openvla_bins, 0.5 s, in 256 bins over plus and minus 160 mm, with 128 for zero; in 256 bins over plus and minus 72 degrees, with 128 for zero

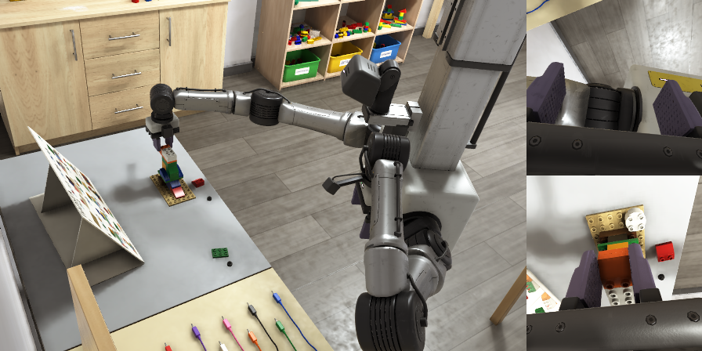R -331 -104 1695, -11 76 64, 84 -27 47, 30. L 220 88 1110, -12 76 63, -3 -64 77, 94. Base. Camera 1182, 11 -76 -64

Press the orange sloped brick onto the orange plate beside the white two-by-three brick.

129 125 126 128 128 128 113 128 128 128 128 128 128 255 128 128 128
